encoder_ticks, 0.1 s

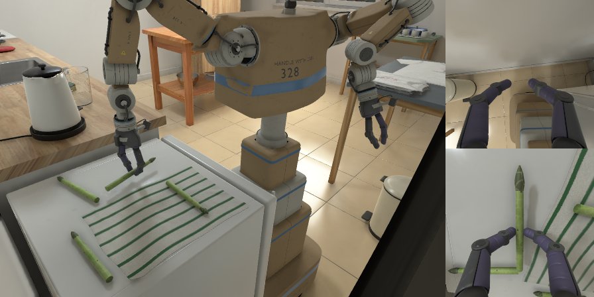R joints 13 130 -113 123 5 6 61, -54 -575 887, 0 0 -100, 96 26 0, 11, tips 0 -14 145, 0 13 146. L joints 118 -4 -123 129 -66 -23 -51, 366 114 937, 50 0 -86, 0 -100 0, 29, tips 0 23 146, 0 -23 147. Torso joints 513. Base. Camera 697 -842 1409, -66 55 -51, 63 77 2
2200,3527,763,3445,2110,2117,2739,11,0,-14,145,0,13,146,3385,2008,650,3513,1301,1787,1465,29,0,23,146,0,-23,147,513,0,0,2048

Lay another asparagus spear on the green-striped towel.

2161,3599,810,3479,2096,2160,2713,0,0,-6,143,0,2,141,3385,2008,650,3513,1301,1787,1464,29,0,23,146,0,-23,147,513,0,0,2048
